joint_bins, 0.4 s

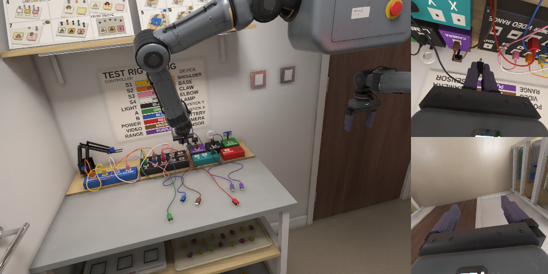R joints -46 -7 8 132 -10 -86 0, 175 -260 961, 0 0 -100, 0 100 0, 94. L joints 16 77 -79 93 20 -16 84, 407 506 933, 71 2 -70, -3 100 0, 15. Torso joints 720. Base. Camera -687 553 1431, 90 -13 -41, -19 -98 -10

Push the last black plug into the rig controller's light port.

128 128 127 128 128 128 129 255 133 100 118 79 150 151 130 0 128 128 128 128
